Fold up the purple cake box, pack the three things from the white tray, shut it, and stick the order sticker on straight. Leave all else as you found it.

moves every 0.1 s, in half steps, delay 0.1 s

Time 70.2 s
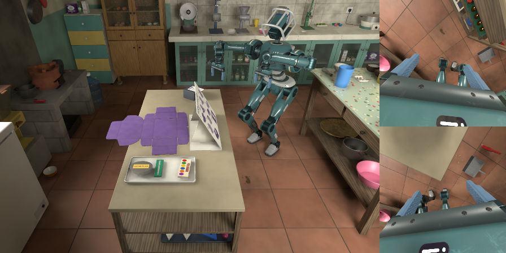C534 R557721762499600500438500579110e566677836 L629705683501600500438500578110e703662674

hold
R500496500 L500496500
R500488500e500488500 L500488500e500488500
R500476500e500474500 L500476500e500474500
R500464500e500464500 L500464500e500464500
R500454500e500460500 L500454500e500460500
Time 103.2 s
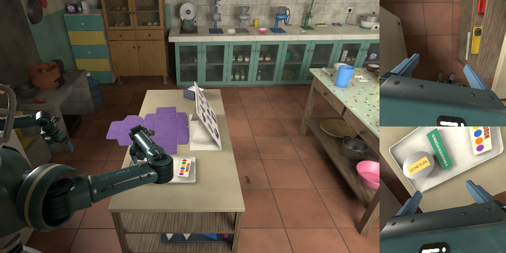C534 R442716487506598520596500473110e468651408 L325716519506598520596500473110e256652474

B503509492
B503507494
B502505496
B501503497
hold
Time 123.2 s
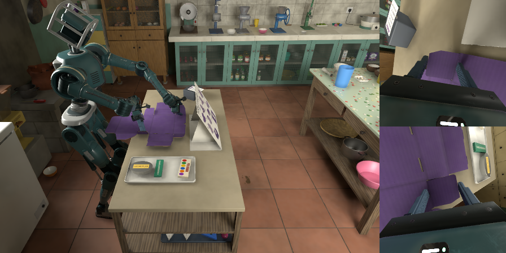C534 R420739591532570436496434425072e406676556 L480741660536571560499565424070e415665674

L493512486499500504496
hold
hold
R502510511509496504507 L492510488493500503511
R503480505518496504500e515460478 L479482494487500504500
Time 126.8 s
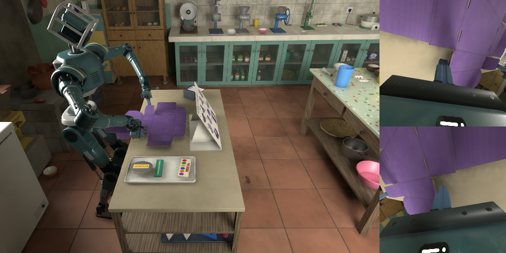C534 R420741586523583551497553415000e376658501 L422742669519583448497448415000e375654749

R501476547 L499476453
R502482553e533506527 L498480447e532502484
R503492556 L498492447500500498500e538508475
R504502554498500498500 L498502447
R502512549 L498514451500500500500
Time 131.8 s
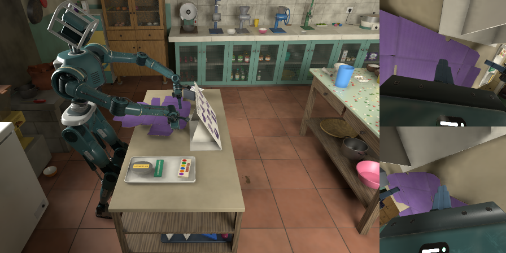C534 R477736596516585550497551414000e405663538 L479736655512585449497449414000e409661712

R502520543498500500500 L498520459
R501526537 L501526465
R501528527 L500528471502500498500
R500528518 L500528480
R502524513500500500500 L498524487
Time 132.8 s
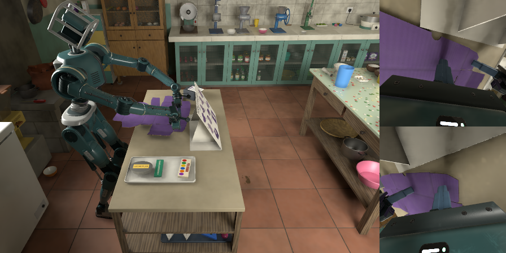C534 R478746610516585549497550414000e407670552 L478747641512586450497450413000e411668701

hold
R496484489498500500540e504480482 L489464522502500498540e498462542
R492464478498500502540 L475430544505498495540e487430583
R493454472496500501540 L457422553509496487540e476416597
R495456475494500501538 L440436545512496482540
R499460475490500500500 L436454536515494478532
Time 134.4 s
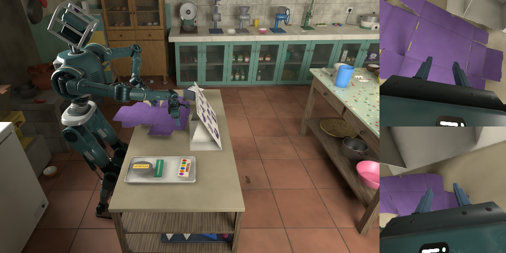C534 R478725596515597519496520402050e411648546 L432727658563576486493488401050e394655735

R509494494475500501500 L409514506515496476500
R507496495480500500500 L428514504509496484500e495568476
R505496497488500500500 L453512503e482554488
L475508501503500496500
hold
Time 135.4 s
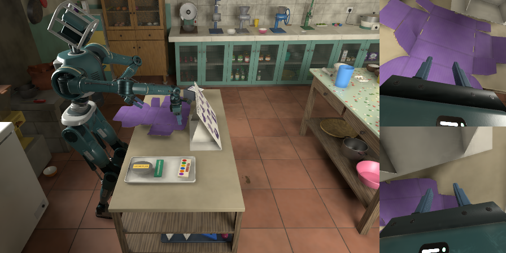C534 R480724594514599500496501400050e413646556 L410730660577564497496500400050e393673729

R465470483505500497460 L581474524503504537500
R457482481507500497462e484464440 L589496526504506542500e496418528
R455490481507502495500 L594510529504506544500e506432509
R453492480509502496500 L594516529502506543500e516452491
R453496480509500498500 L591526526502506541500
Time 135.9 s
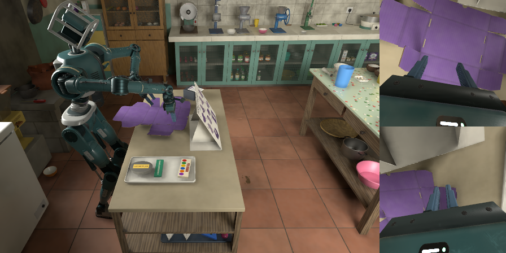C534 R471718590518598504496504400016e409636541 L430726666554584497491502400070e392652737

R453498480507500497500 L589536524502506539500
R453498480507502495500 L584550519502504533500
R451498480507502495500 L573562515501504525500
R453500480507500495500 L549562510501502515500
R453500480507500495500 L530556504500502508500
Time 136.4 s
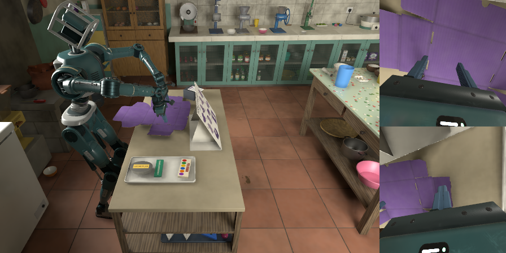C534 R457717584523597511495513401000e401632526 L456738672521598497486500401070e402651727

R453500480507500497500e467492459 L512544500e511518478
R451502480509502498500e467492461 L502534498
R451504482509502496500e464500458 L494518489502498498500
R453504482509500496500e460520453 L491508476
R455508483509500496500e455530450 L488508467500498500500
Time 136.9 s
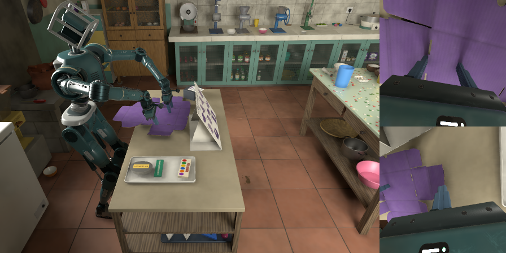C534 R443717579527594519495521402000e392631514 L460748672517598498486500401070e405656720

R455510481509502496500e451526451 L487508461500496502500
R455512481511502496500e453520460 L484508456500496502500
R455514483511500496500e451522462 L483508452502496500500
R456520485513500496500e448528463 L484508450502496500500
R458526485515502497500e444538464 L484508450500496500500
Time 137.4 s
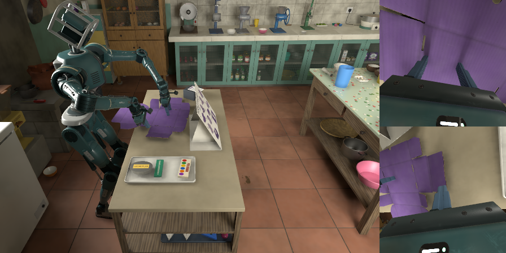C534 R432719575531591526495529405000e379638501 L457748663517598498488500401070e408657715

R462530486515502497500 L484508450500496500500
R465534489517500497500 L484508450
R471538490517500497500 L485508452502496502500
R475542493517500497500 L487508453
R480548496519500498500 L486508456502496500500
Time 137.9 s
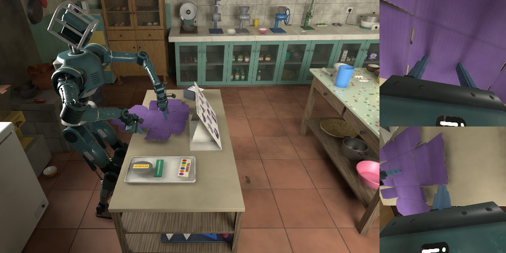C534 R421728571535585540496544410000e365646494 L453748648518598498493500400070e412659707

R486548499519500498500 L488508459
R494540501515500499500 L487508463500496500500e509504467
R498528500510500500500 L490508467
R500514500 L496508481
R500506500
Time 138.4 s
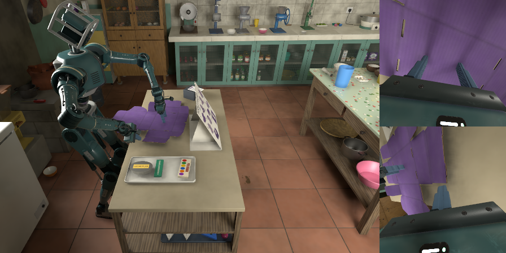C534 R417739571536577552497557418000e363651493 L450748638518598499496499400070e414659700

hold
hold
hold
R489508526499504506500 L498508500502500509500
R479516553498510512500 L498508500500500518500
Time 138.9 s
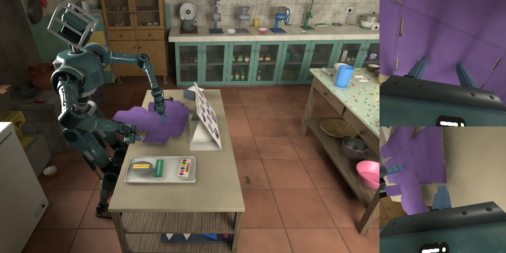C534 R417740571536577552496557418000e363652493 L450748637517599499496500400070e414660699

R479518565495510513500 L498508500502500523500
R483516564496506511500 L500508502502500519500
R492512551498502508500 L500508502500500510500
R498506540499500506500e536514524 L500506502501500504500
R502504539
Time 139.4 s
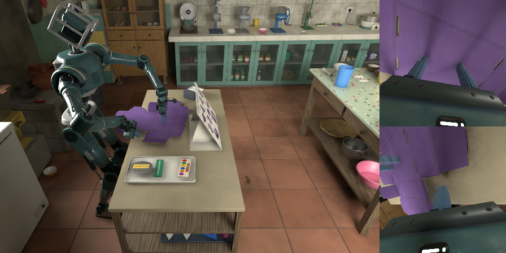C534 R413744587531582548486554417000e371662499 L450748637502600499496499400070e414661696

R506502540
R506496530
R503492517 L500506502
R502482519
R505476525
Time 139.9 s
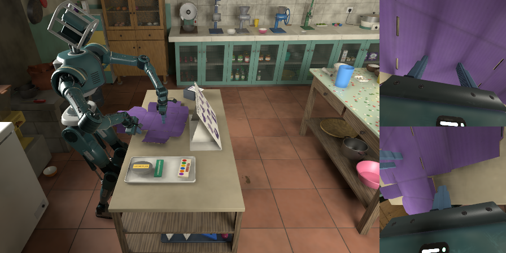C534 R414743595530583547485553417000e378665504 L450748637501600500496500400070e414662696

R509472538498500500500
R510472551496500501500
R509476555e545500538
R510484553
R510494553
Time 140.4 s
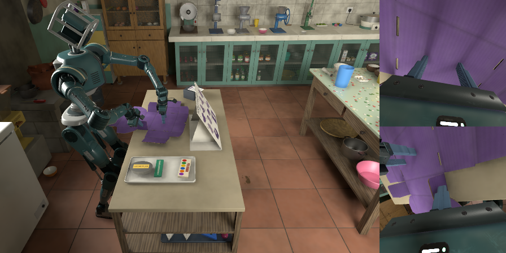C534 R416736606529584546485551416000e386666511 L450748637501600500496500400070e414662696

R510502553500500500500
R509512547
R508520542
R505526534498500500500e519518538
R505530527
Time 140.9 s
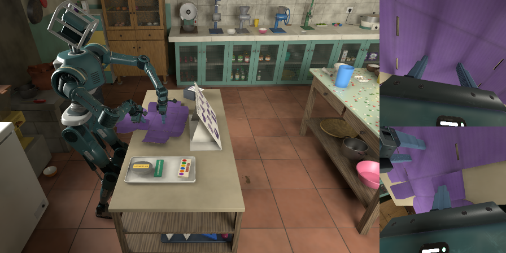C534 R418738620529584545485551415000e394671522 L450748637501600500496500400070e414662696

R504528521
R501524515
R500518508
R501514504
R501514504
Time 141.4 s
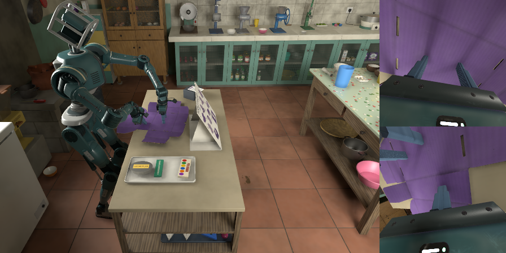C534 R419744624530584545485550415000e396675528 L450748637502600500496500400070e414661696

R500506500
R494472478
R491436453e490450449
R505418436e483430433
R522426429e473430431
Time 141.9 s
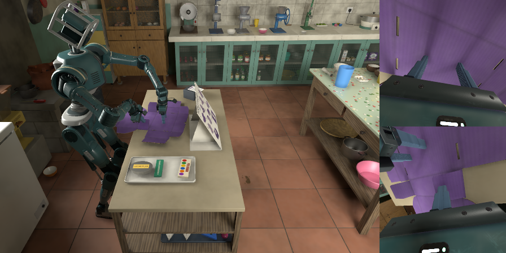C534 R418737619530584545485550415000e395670523 L450748637501600500496500400070e414662696

R546438425502498500500e469428439
R562452425504498501500
R574468425
R580480428502500500500
R585492431502500502500
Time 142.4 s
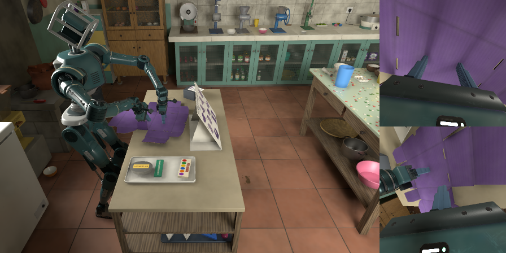C534 R430722599529584546486552416000e387653508 L450748637502600499496500400070e414662696

R585504433502498502500
R584516435502498502500
R584528439503498505500
R582542447501496504500
R578552455501496504500
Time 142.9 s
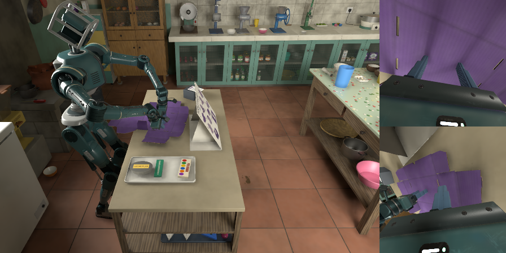C534 R456725579526583549485553417000e386653508 L450748637501600499496500400070e414662696

R561570471e534546546
R543582488500498502500e529546549
R523556498
hold
hold
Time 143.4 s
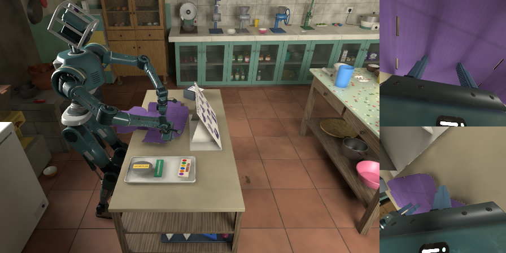C534 R468741574523584550486553417000e394665518 L450748637501600500496500400070e414661696

hold
R502522509
R504540521
R505532536
R509510538
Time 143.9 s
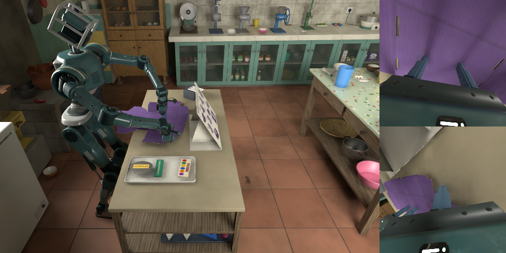C534 R469746577523584549486553416000e395667521 L450748637501600500496500400070e414661696

R506498530
R504492521
R502484523
R503480527
R505476527
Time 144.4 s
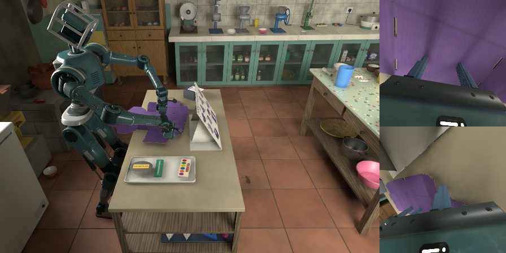C534 R470744583523584549486553416000e397667525 L450748637501600499496499400070e414661696

R504474529
R508472540498500500500e519476518
R510474551e525474527
R509478555498500502500e520486531
R510484553e520492535
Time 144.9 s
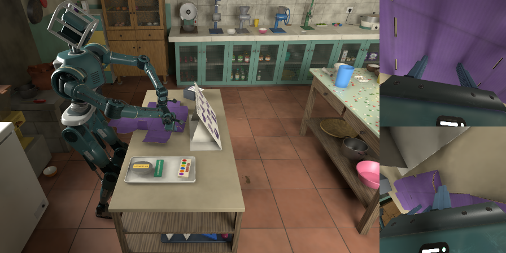C534 R472736594523584548486552416000e401662529 L450748637501600500496500400070e414662696

R510494551
R510502551
R509514547498500500500
R508522542
R507528536
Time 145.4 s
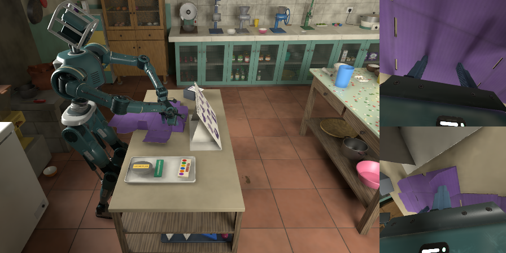C534 R474737608522585547485551415000e406662539 L450748637501600500496500400070e414661696

R505528527
R504528521
R503526515
R502520509498500500500
R501516504
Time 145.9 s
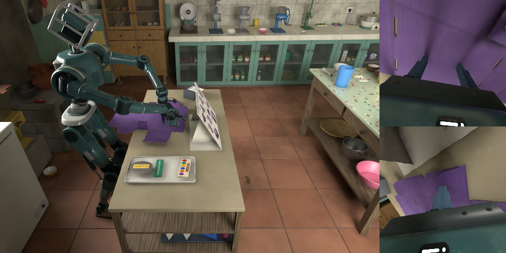C534 R475744614522585547485551415000e407668548 L450748637501600500496500400070e414661696

hold
R498504500500500500540 L502498502500500500470
R491476486e502472470 L505462507498500498500
R480446467496500501500 L513418517497500495460
R471428462489500502500 L520404531494502491460e493444556
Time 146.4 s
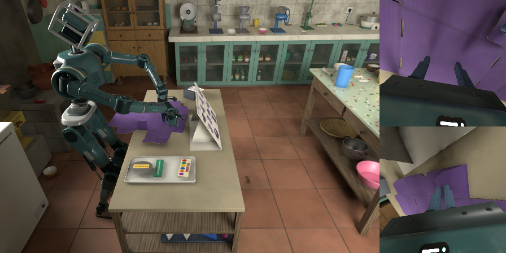C534 R474741612523586546485550414014e407666546 L451743638503600499496499400056e414660698

R464428468483500503540 L529414547488504487460e484446568
R457436481475500503540 L544434564483506484460
R451446492464500505534 L553454574479506482466
R449460502458502506500 L555468580478506479500
R448476514456502504500 L559480583478506479500
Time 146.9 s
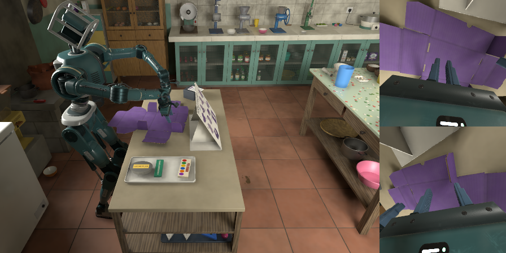C534 R463723607520595525484529406059e408646538 L461723653517597484490485402011e409649717

R449496533460500504500 L565488582479504482500
R454512548467500504500 L567496581480502486500
R466536556479500502500e515504589 L571510575484502491500
R477556555e511528576 L570526569487502495500
R487572542498500502500 L559550553486502499500
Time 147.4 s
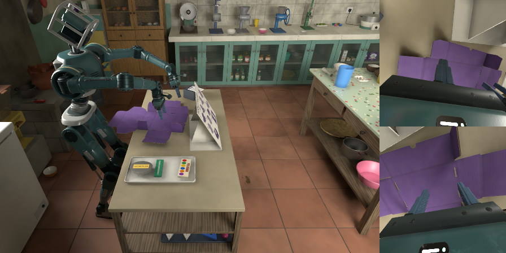C534 R451727618518598497483500401070e413638557 L480723676528590466484470406000e400653729

R493576527500500500500 L545570538485500501500
R495566515 L526572522487500502500
R499548506 L509556508492500500500
R500524502 L502530500
hold
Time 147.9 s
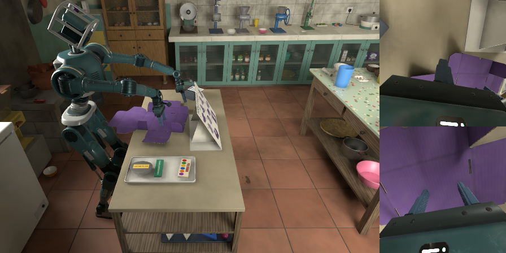C534 R449744623517598497483500402070e413651567 L488739683527586457484459410000e403666720

R500500500 L500502498500500500500
hold
hold
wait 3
L500498500
hold
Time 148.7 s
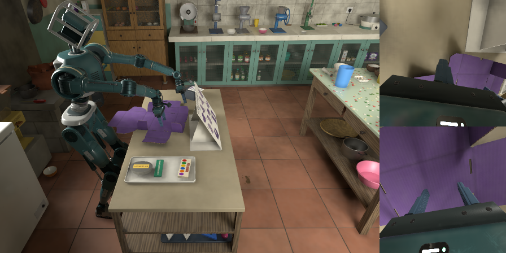C534 R449744623518598497483500401070e413651567 L488739683527586457484459410000e403667719

hold
hold
R500514500 L501520494489500502500
R502526500 L502538490481500502500
R502520500 L502538492481500502500
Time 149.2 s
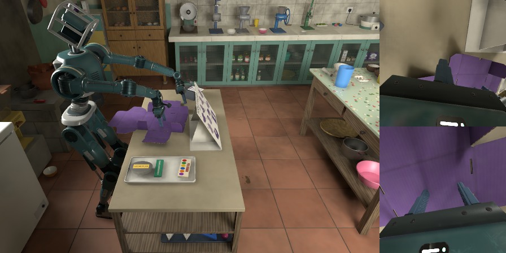C534 R449746623517598497483500401070e413652567 L488742682526584452485455412000e403669718

L500526492485500501500
L496516477
L493506464498500502500
L494492468e500488512
L496482477
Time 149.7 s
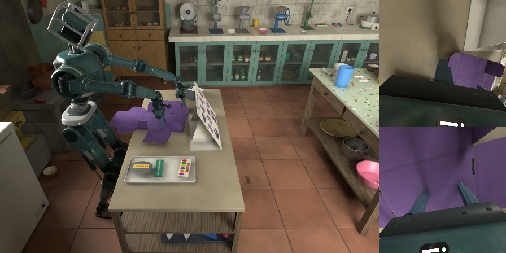C534 R450747623518598498483501401070e412654568 L487747676525580445486447417000e404675712

L496476477
L495474473
L494472460502500500500
L492472449504500501500
L492476447
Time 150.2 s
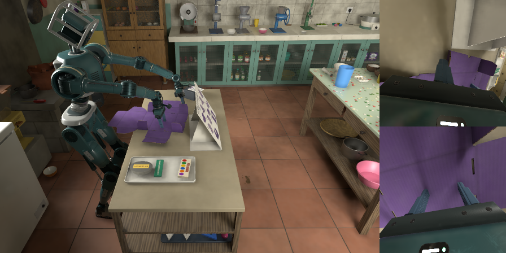C534 R450747623518598498483501401070e412654568 L486740669525580445486447416000e404670716

L491484445
L492494447500500500500
L492502449502500498500
L493512454
L495520456
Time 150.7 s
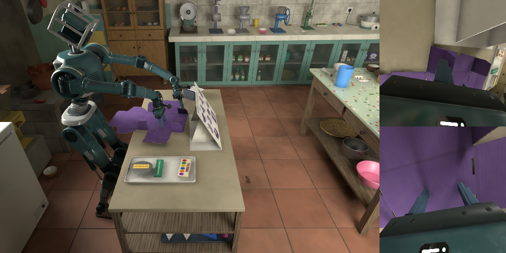C534 R450747623518598498483501401070e412654568 L483737654526581447485449415000e405667715

L495530464e509508475
L495532473
L498528481
L496526487502500500500
L498520491
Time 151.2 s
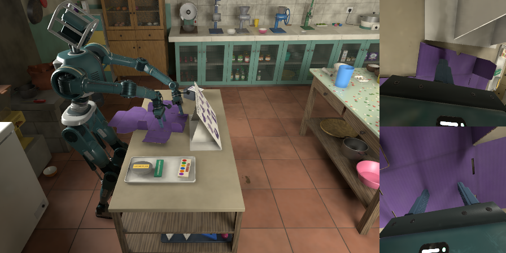C534 R450747623518598498483501401070e412654568 L482744646526581447485449415000e407670709

L499514494
hold
L496506499
L485476522
L470442547499502504500
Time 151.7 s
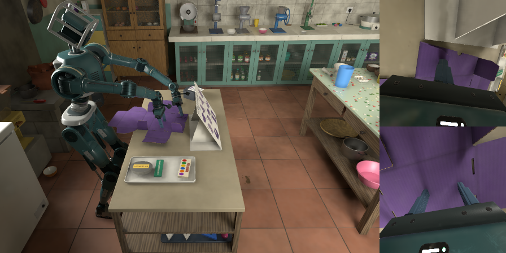C534 R450747623518598498483501402070e412654568 L481745646526581448485450415000e407671708

L464424566499502504500
L457428571499502506500
L451438574498504508500e456456577
L449446573498506510500
L466470548
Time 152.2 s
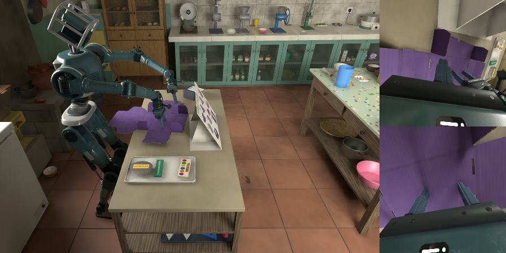C534 R450747623518598498483501402070e412654567 L470727664521582447486449415000e399660729

L488490518
hold
hold
hold
hold
hold
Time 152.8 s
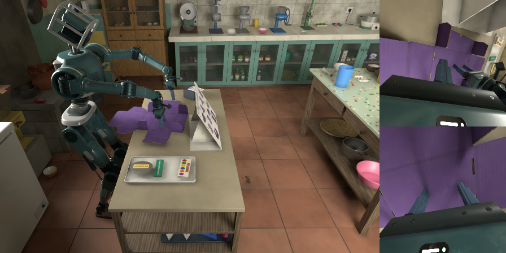C534 R450747623518598498483501401070e413654567 L467724668519582446486448416000e394657734

L502502500
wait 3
L469492533499502504500
L436484565498506508500
L418490573498506508500
L412506564500504508500
